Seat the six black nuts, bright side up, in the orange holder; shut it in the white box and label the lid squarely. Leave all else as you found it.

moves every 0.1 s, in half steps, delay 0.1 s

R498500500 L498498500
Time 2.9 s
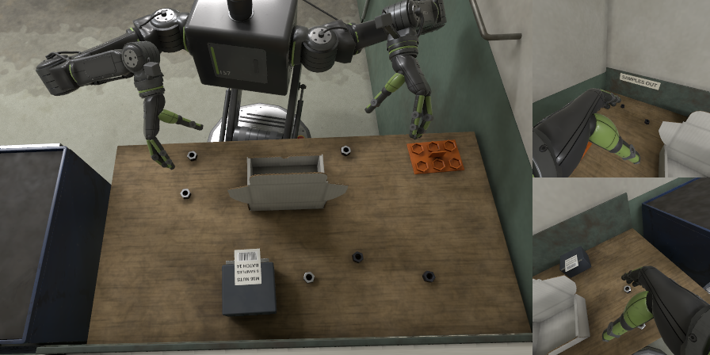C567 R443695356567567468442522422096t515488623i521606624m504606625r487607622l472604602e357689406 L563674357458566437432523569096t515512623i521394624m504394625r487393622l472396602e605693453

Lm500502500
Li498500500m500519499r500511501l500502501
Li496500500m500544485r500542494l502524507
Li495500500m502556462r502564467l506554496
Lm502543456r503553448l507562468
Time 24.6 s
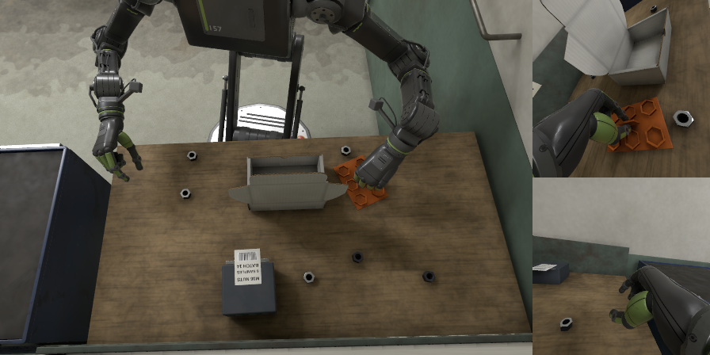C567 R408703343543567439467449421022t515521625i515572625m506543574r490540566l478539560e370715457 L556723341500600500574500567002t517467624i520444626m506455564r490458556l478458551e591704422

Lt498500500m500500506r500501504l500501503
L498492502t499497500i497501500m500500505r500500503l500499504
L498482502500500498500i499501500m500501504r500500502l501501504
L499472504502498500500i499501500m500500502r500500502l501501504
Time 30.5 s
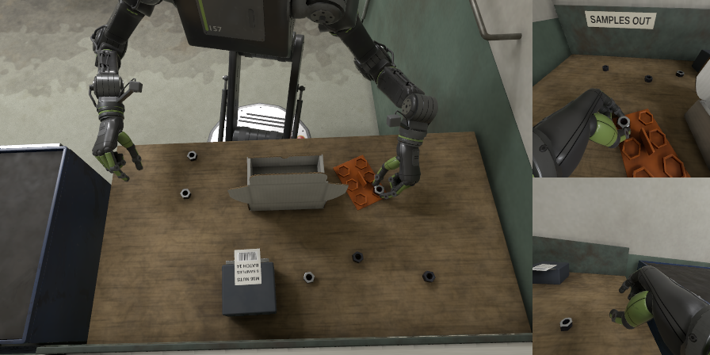C567 R408703343543567439467449421022t515521625i515572625m506543574r490540566l478539560e370715457 L567725336445580475459500591008t515469624i515435625m507455563r490457556l478458551e572721437

Lt500501500i500499500
Lt500503500i500497500
Li500497500
Lt500502500
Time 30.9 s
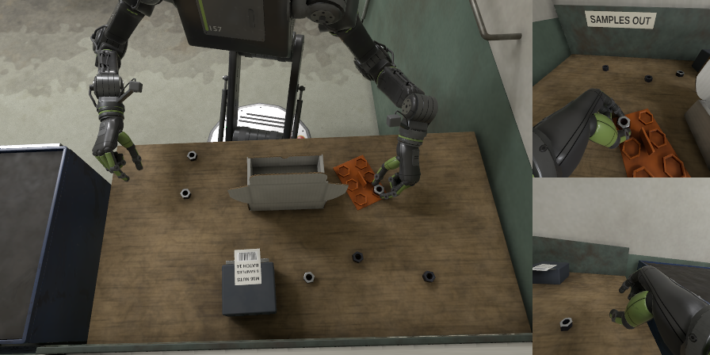C567 R408703343543567439467449421022t515521625i515572625m506543574r490540566l478539560e370715457 L567725336445580476459500591011t515471624i515433625m507455563r490457556l478458551e572721437

hold
Li500499500
L500496500
L500484500
L498470498t500502500i500501500m500500502r500501501l500501501
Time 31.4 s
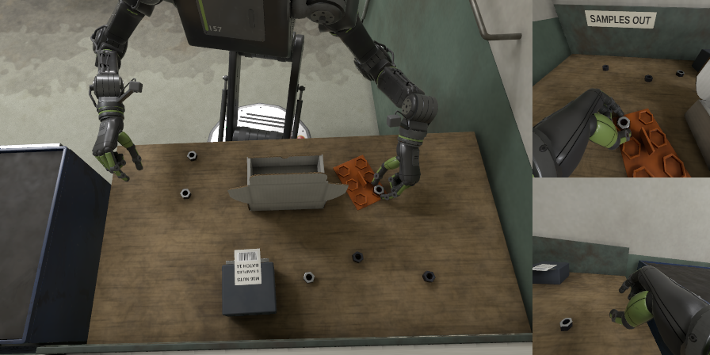C567 R408703343543567439467449421022t515521625i515572625m506543574r490540566l478539560e370715457 L567725336445580476459500591014t515473624i515431625m507455563r490457556l478458551e572721437

L495450485500510500500m500501506r500500503
L491434470500522498500t500505500i500497500m500502507r500501504l500501504
L485424450499536496500t500505500m500501507r500501503l501502506
L480420433497548493500m500500502r500502506
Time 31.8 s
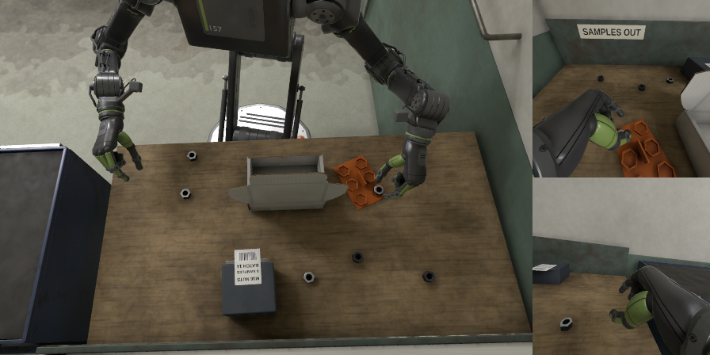C567 R408703343543567439467449421022t515521625i515572625m506543574r490540566l478539560e370715457 L565713332443580482470500595017t515476624i515430625m507457569r490458559l478459553e579717430

L477418427497554493500m500499504l500500503
L475418426497554495500r500501504l500500502
L470428430497548495500r500500502l500500502e514420389
L465444433497540495500r500500502e491436395
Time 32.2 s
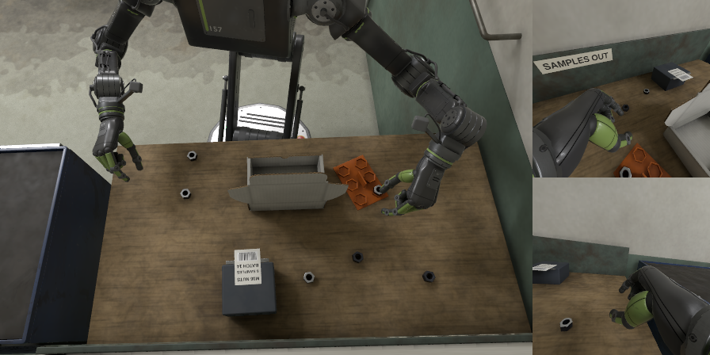C567 R408703343542567439467449421022t515521625i515572625m506543574r490540566l478539560e370715457 L560696317444583503509502600021t515479624i515428625m507457573r490459565l478460558e590700406

L461464436498530498500e472456406
L454484441498522500500
L445504445498512500500
L442520451500502500500
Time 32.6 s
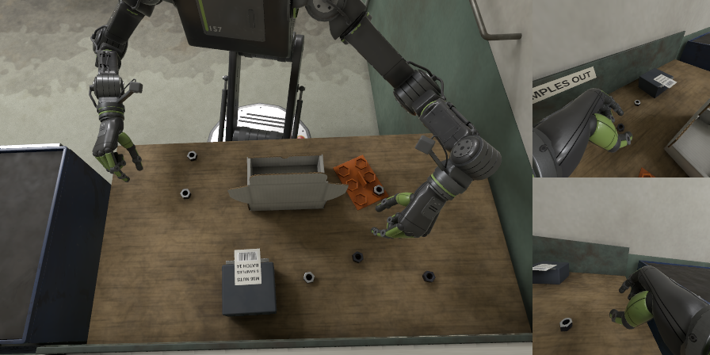C567 R408703343543567439467449421022t515521625i515572625m506543574r490540566l478539560e370715457 L552690303447584514530503595021t515479624i515428625m507456574r490459566l478460559e586689386

L437540456502494502500
L433556457501486504500
L430564459501480504500
L432566461501478504500
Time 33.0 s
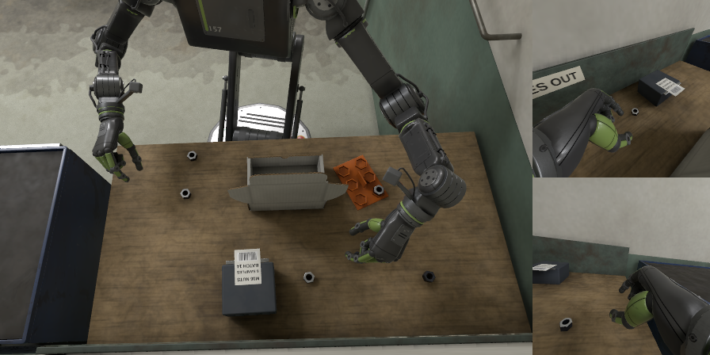C567 R408703343543567439467449421022t515521625i515572625m506543574r490540566l478539560e370715457 L538700293445582512524502597021t515479624i515428625m507456574r490459566l478460559e577693378

L429568463501480504500
L433568464501480504500
L446554472501482504500
L461538481502488502500
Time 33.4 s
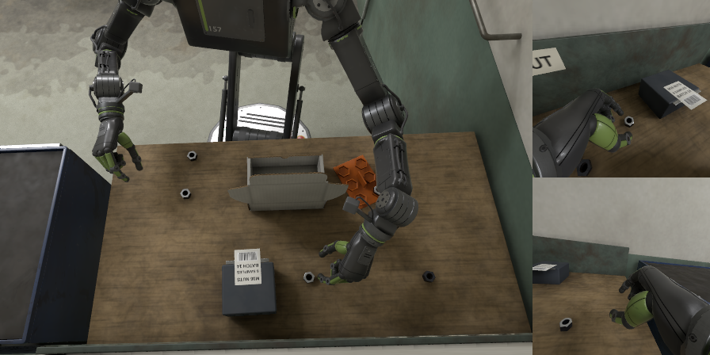C567 R408703343543567439467449421022t515521625i515572625m506543574r490540566l478539560e370715457 L523715284441580506510500600021t515479624i515428625m507456574r490459566l478460559e567700377

L479516490500494500500
L494502497
hold
hold
hold
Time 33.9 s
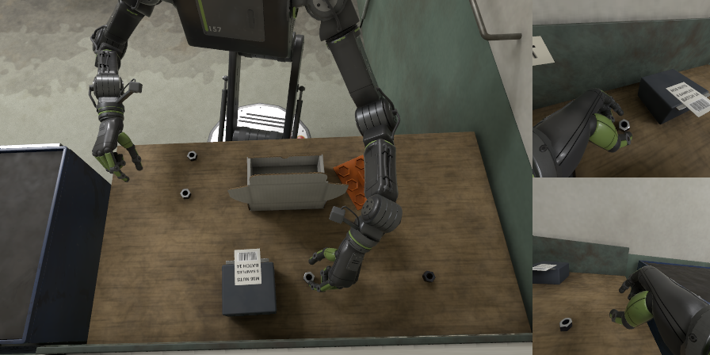C567 R408703343543567439467449421022t515521625i515572625m506543574r490540566l478539560e370715457 L519719282440580504506500600021t515479624i515428625m507456574r490459566l478460559e563703376

hold
L501498504
hold
L501496504
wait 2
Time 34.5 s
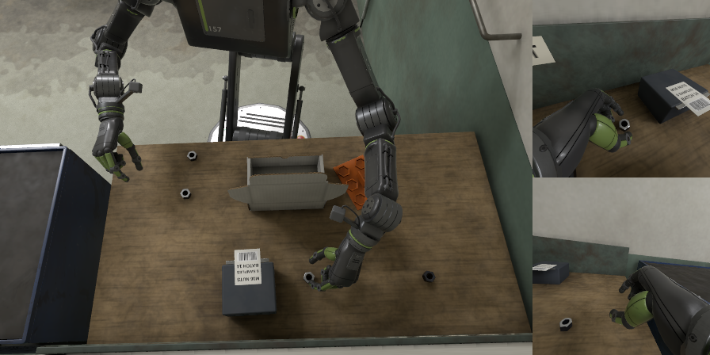C567 R408703343543567439467449421022t515521625i515572625m506543574r490540566l478539560e370715457 L519719282440580503506500600021t515479624i515428625m507456574r490459566l478460559e563703376

hold
L500506498501498508500
L499518494501496516500
L499528492500496520500
L500532490500496520500t501496500i500504500
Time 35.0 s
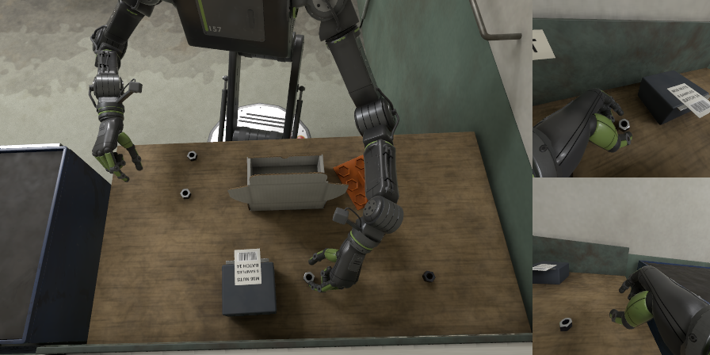C567 R408703343543567439467449421022t515521625i515572625m506543574r490540566l478539560e370715457 L519721281436576503504500600021t515479624i515428625m507456574r490459566l478460559e562704377

L497526493499496514500
L498512500t500496500
R500498502 L500504502500500500500t500497500i500504500
Lt500497500
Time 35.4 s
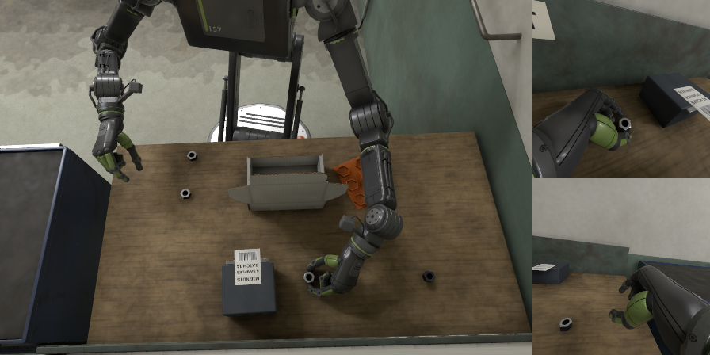C567 R408703343543567439467449421022t515521625i515572625m506543574r490540566l478539560e370715457 L519726279428569501502500600016t515475624i515431625m507456574r490459566l478460559e560707378

Li500504500
L500498502t500497500i500504500
Lt500497500i500504500
Lt500499500i500501500
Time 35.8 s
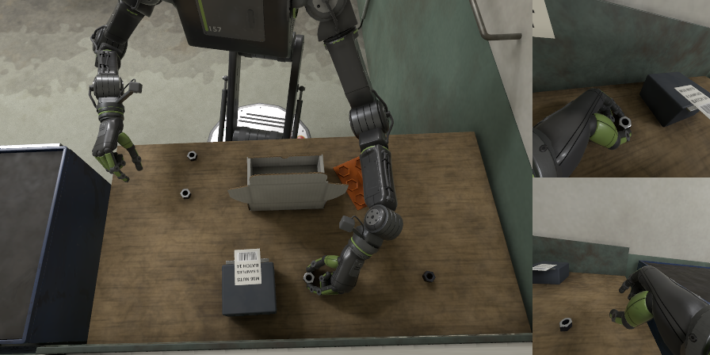C567 R408703343543567439467449421022t515521625i515572625m506543574r490540566l478539560e370715457 L519727279428569502502500600012t515473624i515435625m507456574r490459566l478460559e560706378

L500486502t500494498i501506498m500500499r500500498l501500499
L501474504t501489497i502511496m500500497r500500497l501500497
L515466521500498500500t501487496i502513496
L529466542500496500500t501487497m500500497r500500497
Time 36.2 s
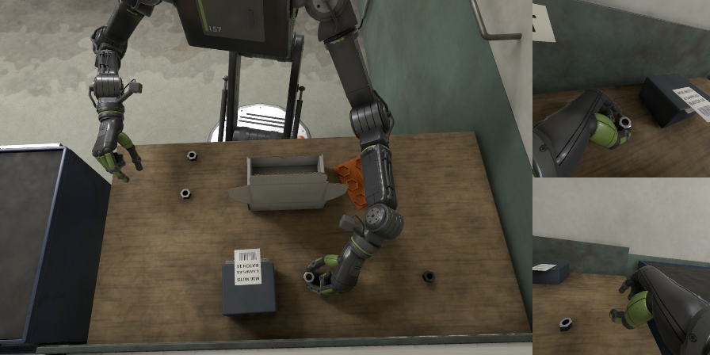C567 R408703343543567439467449421022t515521625i515572625m506543574r490540566l478539560e370715457 L519724280428570502502500600010t515472624i516436625m507456573r490459565l479460558e560706377

L545476565500494500500m500500497r500500497l501499498
L555486579500492500500m500500497l501499498
L558490584500490502500t502488497m500500497r500500497l500499498
L560488584500490502500
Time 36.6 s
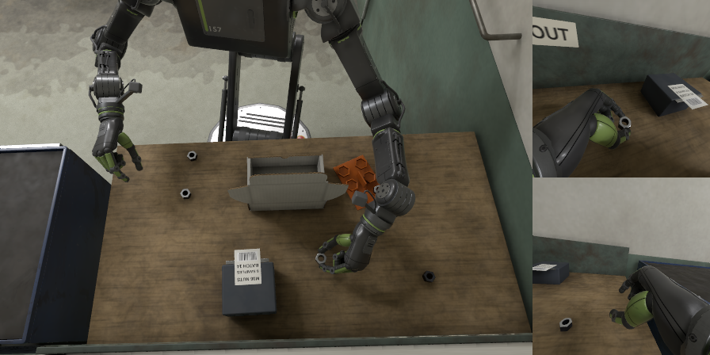C567 R408703343543567439467449421022t515521625i515572625m506543574r490540566l478539560e370715457 L528719292429570498497500600009t515471624i516436625m507456569r490459561l479460555e571709389

L558488584500492500500m500500497r500499497l500500498
L558490586500492500500
L558490586500492502500m500500497r500499497l500499498
L560490584502492500500
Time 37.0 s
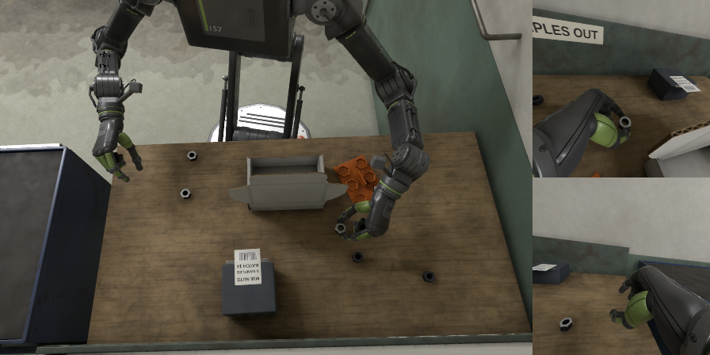C567 R408703343543567439467449421022t515521625i515572625m506543574r490540566l478539560e370715457 L540717310429570492489500599009t515471624i516436625m507456566r490459558l479459553e582710409

L557492579502492500500
L552496574500494500500m500499498r499499499l500500499
L537510553500496500500
L523522531
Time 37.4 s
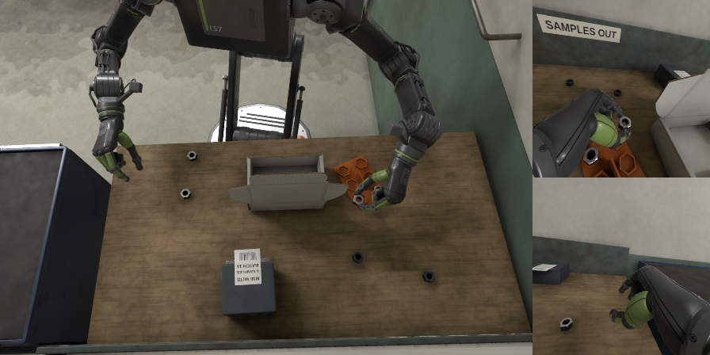C567 R408703343543567439467449421022t515521625i515572625m506543574r490540566l478539560e370715457 L553716327429570488483500599009t515471624i516436625m507456563r490458557l478458552e586710429

L510524512500498500500
L502520502
L498512500
hold
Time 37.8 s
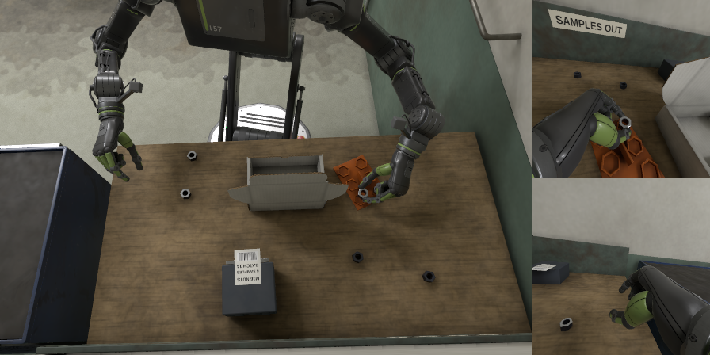C567 R408703343543567439467449421022t515521625i515572625m506543574r490540566l478539560e370715457 L556721331430570487482500598010t515471624i516436625m507455562r490458556l478458551e584712434

hold
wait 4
L498498498
hold
hold
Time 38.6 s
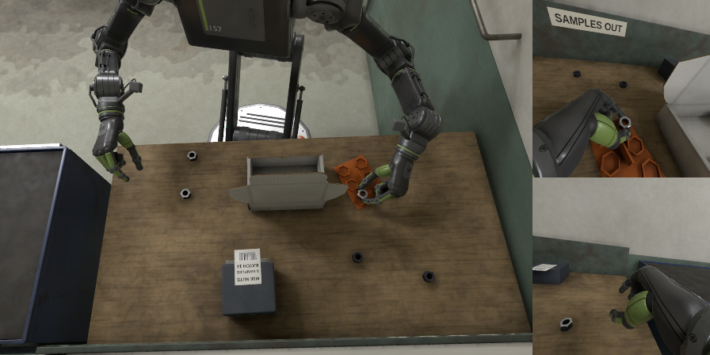C567 R408703343543567439467449421022t515521625i515572625m506543574r490540566l478539560e370715457 L556721331430570487482500598010t515471624i516436625m507455562r490458556l478458551e584712434

hold
L500496502500490500500
L499494504500480500500
L497496504500478500500
L498500502500482500500
